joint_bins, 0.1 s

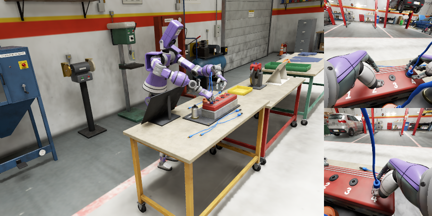R joints 107 61 -115 83 79 -16 64, 608 -302 147, 19 52 -84, 95 -33 1, 21, tips 15 22 124, 15 72 126, 6 44 73, -10 40 66. L joints 75 -2 -38 58 47 -58 33, 632 -131 201, -13 -60 -79, -98 21 0, 16, tips 15 -25 125, 15 -68 125, 7 -43 74, -10 -40 66. Torso joints 490. Base. Camera 1108 -2071 791, -45 82 -35, 89 46 -7

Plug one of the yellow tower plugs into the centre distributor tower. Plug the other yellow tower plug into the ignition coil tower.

130 131 129 129 136 126 119 55 128 128 128 128 128 128 128 128 128 128 128 128 128 128 128 128 128 128 128 42 128 128 128 128 128 128 128 128 128 128 128 128 128 128 128 128
